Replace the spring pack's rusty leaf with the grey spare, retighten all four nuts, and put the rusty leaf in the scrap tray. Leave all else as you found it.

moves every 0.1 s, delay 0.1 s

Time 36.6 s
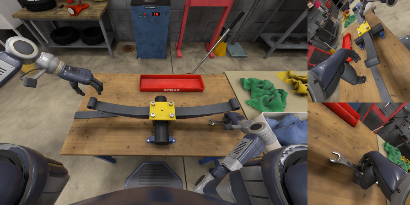C556 R608659325501600507514493599006t518531607i519561609m506544569r490540561l479540555e553631246 L430602338500600500401500483058t515490625i523416625m507417625r490460566l479461559e376558266 E500556

R501490499500499500500
R501485500500497499500m500500497r500501497l500501498
R502481500501494500500
R503479499501491500500t500509495m500500497r500501498l500501498
R505478499501489500500
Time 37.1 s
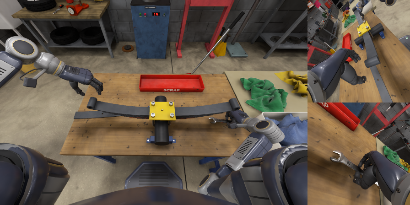C556 R609651325501600508505492600007t518531607i518561609m506544565r490541558l478541553e560631246 L430602338500600500401500483058t515490625i523416625m507417625r490459566l479461559e376558266 E500556

R505477499501488500500
R505477499501486500500m500501499r499501499l500501499
R505476500501484501500
R505474499501483501500
R504472498501482500500r500502499
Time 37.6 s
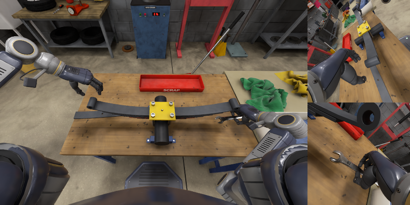C556 R611638326498600509477491597007t518531607i518561609m506545563r490542556l478542551e577627247 L429602338500600500401500483058t515490625i523416625m507417625r490459566l479461559e376558266 E500556

R502469497501482500500
R499467496501482501500
R497465495501482501500
R495462493501482501500
R491460493501482501500e534477502
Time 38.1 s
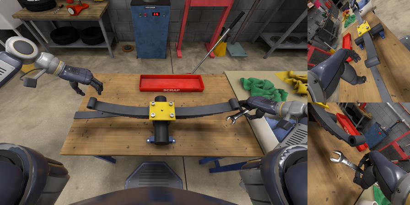C556 R611622324495599510448489585007t518531607i518561609m506545563r490543556l478542551e592621250 L429602338500600500401500483058t515490625i523416625m507417625r490460566l479461559e376558266 E500556

R486460493501482501500e537471494
R479463492500483501500e535469491
R471466494500483501500e530469492
R462472497501483501500e524472496
R455479499501485502500e515481504
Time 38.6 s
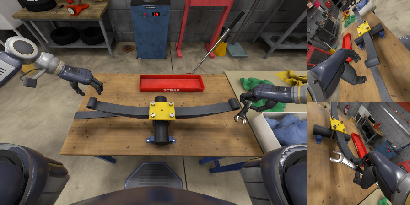C556 R596600321491599508421488560007t518531607i518561609m506545563r490543556l478542551e613602248 L429602338500600500401500483058t515490625i523416625m507417625r490459566l479461559e376558266 E500556

R462487500500489502500e509489506
R481494500e504495504
Re501499501
hold
R501499499501500500500
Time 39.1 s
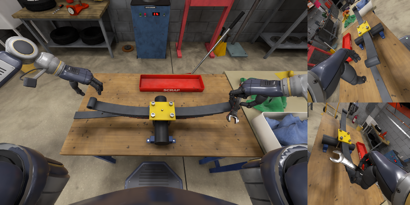C556 R586597321488599506415487552007t518531607i518561609m506545563r490543556l478542551e615599249 L429602338500600500401500483058t515490625i523416625m507417625r490459566l479461559e376558266 E500556

hold
hold
hold
R478497501500495501500
R455496502500491501500
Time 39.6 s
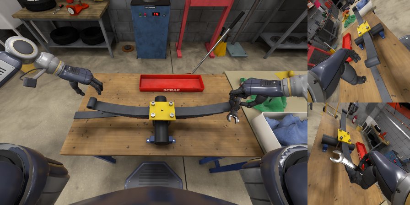C556 R583597321488599507414486549007t518531607i518561609m506545563r490543556l478542551e615600251 L429602338500600500401500483058t515490625i523416625m507417625r490459566l479461559e375558266 E500556

R447497503500490500500e499500521
R447499503501491500500e498499522
R448502502501491501500e495502524
R449504502500492501500e493503525
R449506502500493501500e491502526
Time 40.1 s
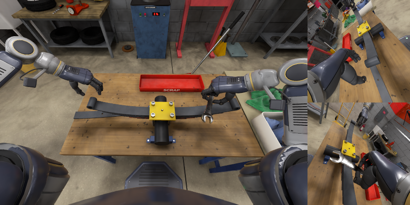C556 R554597323486599505407486533007t518531607i518561609m506545563r490543556l478542551e613600264 L430602338500600500401500483058t515490625i523416625m507417625r490460566l479461559e376558266 E500556

R449508502501493501500e490502527
R450510503501493501500e488503528
R450510503500493501500e485502530
R450510503500493501500e483501531
R450511503501494501500e481500530
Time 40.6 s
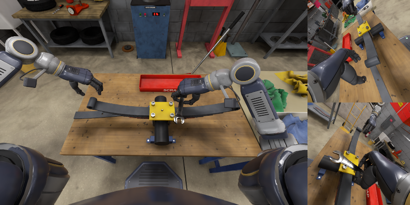C556 R525603325485599502403485519007t518531607i518561609m506545563r490543556l478542551e606601280 L430602338500600500401500483058t515490625i523416625m507417625r490459566l479461559e376558266 E500556

R451512503501494501500e479500530
R451513502501494501500e477500529
R452513503501494501500
R454513503500495501500
R458514503500496501500
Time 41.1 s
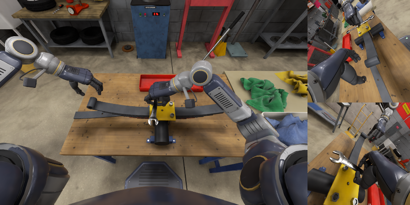C556 R498610327484599501402484508007t518531607i518561609m506545563r490543556l478542551e593600296 L430602338500600500401500483058t515490625i523416625m507417625r490459566l479461559e376558266 E500556

R463515502501496501500
R470515502501496500500
R476515502501497500500e484500509
R483515502501498501500e490501504
R490514501500499501500
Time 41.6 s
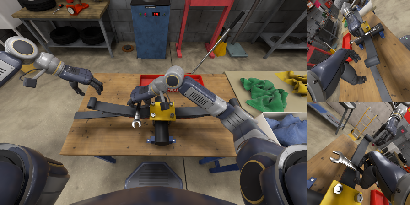C556 R482620328484599500401484501007t518531607i518561609m506545563r490543556l478542551e582601302 L430602338500600500401500483058t515490625i523416625m507417625r490459566l479461559e376558266 E500556

R495511500t499509494
R498508499
R500504499
hold
hold
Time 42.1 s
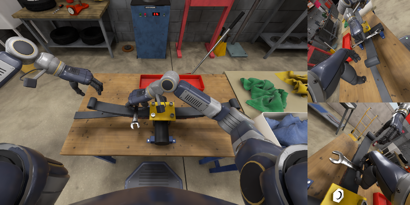C556 R480624328483599500401483501007t517531607i518561609m506545563r490543556l478542551e581603301 L430602338500600500401500483058t515490625i523416625m507417625r490459566l479461559e376558266 E500556

R502500499t500504498i501495498
Rt501500500i500499500
Rt500498500i500502500
Rt500497500i500503500
Rt499495501i499505500
Rt499490500i498512499m500499505r500498503l501498503
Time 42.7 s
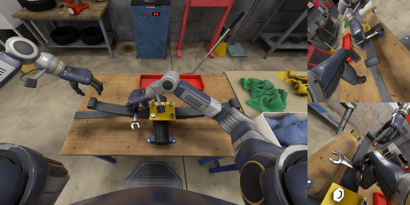C556 R480624328483599500401483501011t517528607i518564609m506545563r490543556l478542551e581603301 L430602338500600500401500483058t515490625i523416625m507417625r490459566l479461559e376558266 E500556

Rt499490501m500498507r500499503l500499503
Rt500492501m500499509r500498506l500499504
Rt500495499m500500506r500499503l500499502
Rm500501504r500497504l501498504
Rr500498503
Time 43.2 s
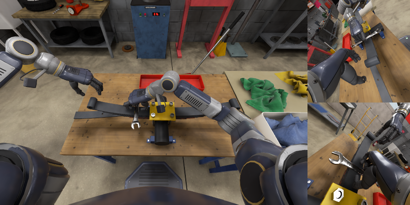C556 R480624328483599500401483501026t517518606i516574608m506543573r490541562l478540556e581603301 L430602338500600500401500483058t515490625i523416625m507417625r490459566l479461559e376558266 E500556

Rt501499500m500500502r500499503l501499503
R501499499m500500501r500500502
Rl500500502
R500496499t501500500r500501501
R500491499t500501500r500501501
R501485499t500502500
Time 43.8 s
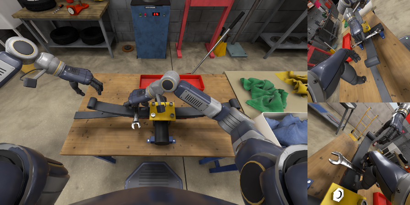C556 R480623328483599500401483501027t518517606i516574608m506544574r490540565l479539560e581602302 L430602338500600500401500483058t515490625i523416625m507417625r490459566l479461559e376558266 E500556

R501478499t499502500
R501477499t499501500
R501483498
R501490499
hold
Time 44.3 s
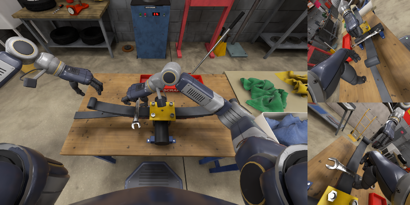C556 R480613328483599500401483501025t517519606i516574608m506544574r490540566l479539560e580598306 L430602338500600500401500483058t515490625i523416625m507417625r490459566l479461559e376558266 E500556

R501499499
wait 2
Rt500500501i500501502m500500501
Rt501495508i500507510m499501511
Rt502486515i501519516m498514534
Rt498475516i505526514m499537547
Rt498474509i507522506m501557538
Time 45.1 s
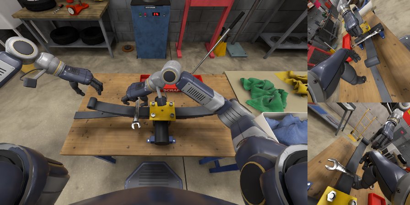C556 R480612328483599500401483501043t518511618i516589622m505548597r490540566l479539560e580598306 L430602338500600500401500483058t515490625i523416625m507417625r490459566l479461559e376558266 E500556

Rt500482502i506509501m502545518
Rt499492498i504504499m502527502
Rm501512499
hold
Rm500504500 Lt500501500i500499500
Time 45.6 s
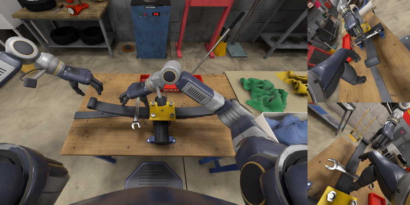C556 R480612328483599500401483501096t515488623i524606624m507604625r490540566l479539560e580598306 L430602338500600500401500483058t515490625i523416625m507417625r490459566l479461559e376558266 E500556

Lt500505500i498493501m499510497
Lt500513501i495486501m498530480
Lt500519499i494481499m499536462
Lt501517498i494486497m501527458
hold
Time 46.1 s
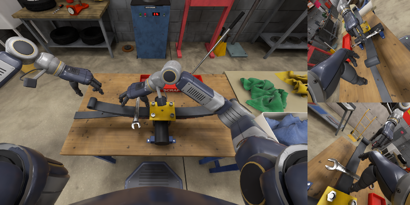C556 R480612328483599500401483501096t515488623i524606624m507606625r490540566l479539560e580598306 L430602338500600500401500483065t515505625i518399625m505451597r490459566l479461559e376558266 E500556

Li498497499
Lm500501494
Lm500500496
hold
R501499502t500512502i500494501m500494500 L506499500500501500500t499495501i499506502
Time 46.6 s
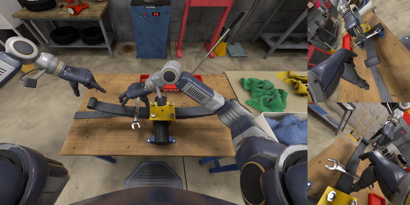C556 R480612328483599500401483501096t515488623i524606624m507606625r490540566l479539560e580598306 L430602338500600500401500483072t516512623i515394624m506456575r490459566l479461559e376558266 E500556

R501497510500503499500t500518502i500488501m500488500 L520499503500503501500t500488502i500512502m500500499
R500496516500505499500t500517501i500487500m500487500 L534500505500504501500t500488501i500512501e507495525
R500497519499505499500t500513500i500488500m500488500e497490509 L543501506500505501500t500489499i500511498e509495528
R501497521499506498500t500513500i500488500m500488500 L546502503500505501500t500490493i500510491e511497530
R501497522500507498500i500487500m500488500 L546506497500505501500t500489487i501513483e510500525
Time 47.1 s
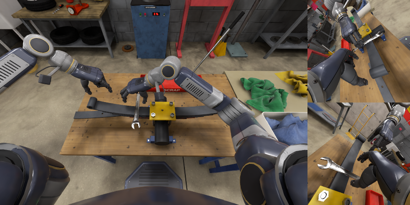C556 R480611336485599500401485508068t515508624i524590625m507591625r490540566l479539560e579593310 L445602340499600500400499490049t515498624i515410624m506456574r490459566l479461559e380556278 E500556

R501498523500507499500t500508500i500488500m500488500 L545510490500504500500t500489484i501511485e511502523
R501498524499507499500i500495500m500494500e497496503 L543513485500504500500t501490488i501510491e510503519
R498496523499506499500i499500500m500495500e492491507 L545516480500504500500t501491495i500497500e511504520
R501502519500505497500i500499500m500499500e493492506 L541518481501503501500t500493497i500504498m500500499r500500499l500500499e511503519
R499504515500505499500t500499500i501504500e494496504 L540520480500504501500t500499499i501504499m500500501r500499502l500500501
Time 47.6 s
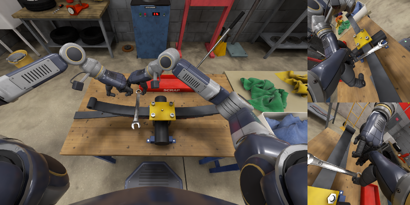C556 R481611350489599500403489521042t515517624i523570625m506578625r490540566l479539560e576590312 L467609335498600500400498496025t517481608i516425609m506456574r490460565l479462558e385558287 E500556

R500506513500504498500t500501500m500498500 L532521484t500497499i500502499r500500501
R502506512500503498500 L522519488500502501500i500502500m500500501
R502503506500502499500t500501500 L511511494t500499499i500503499
R501501501 L503503497t500495498i501508497m500500497r500500498l501499498
Lt500501500i500501500m500500499r499500500l501500500
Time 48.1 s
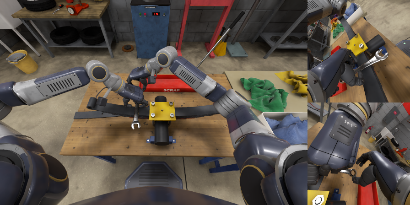C556 R481614355490600500404491526043t515518624i524576625m506576625r490540566l479539560e574589313 L480618328497600500400497501019t516478606i517430607m506457575r490460566l478461560e389560293 E500556

Lt501500501i500498501
R501499499 Lt500501501r500500501l500500501
L501500500m500500501
hold
hold
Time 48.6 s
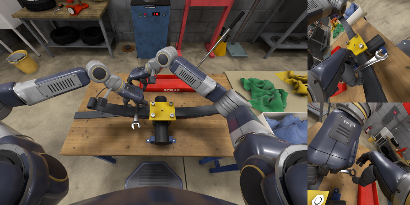C556 R481614356490600500404491526043t515518624i524576625m506576625r490540566l479539560e574589313 L480619328497600500400497501018t517477606i517430608m506457574r490460566l479461560e389561294 E500556

hold
L500500499
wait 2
R501510498 L502507498
R502519497500499500500 L503514497500499500500
R502518498 L503510497
R501512499 L502503498
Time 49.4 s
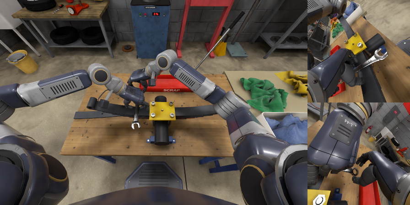C556 R481619355490600500404491526043t515518624i524576625m506576625r490540566l479539560e574593311 L481623328497600500400497500018t517477606i517430608m506457574r490460566l479461560e389563294 E500556

R501506498
hold
hold
hold
Rt500505500i500495500m500495500
hold
